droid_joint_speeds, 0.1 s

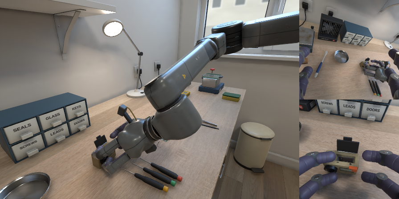R joints 83 10 -104 96 -155 71 1, 633 171 38, 79 15 -59, 23 -97 6, 45, tips 22 -32 156, 22 32 156, -22 32 156, -22 -32 156. L joints -9 31 60 134 86 -95 95, 488 501 322, 79 -39 -48, -20 -89 40, 151, tips 22 88 176, 22 -88 176, -22 -88 176, -22 88 176. Torso joints 552. Camera 307 416 356, 53 -76 -37, -82 -57 -1

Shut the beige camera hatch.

[0.01, 0.15, 0.14, 0.01, 0.34, -0.19, -0.15, 0.71, 0.000, 0.000, 0.000, 0.000, 0.000, 0.000, 0.000, 0.000, 0.000, 0.000, 0.000, 0.000, 0.00, 0.00, -0.01, 0.01, 0.00, 0.00, 0.00, 0.00, 0.000, 0.000, 0.000, 0.000, 0.000, 0.000, 0.000, 0.000, 0.000, 0.000, 0.000, 0.000, 0.001]
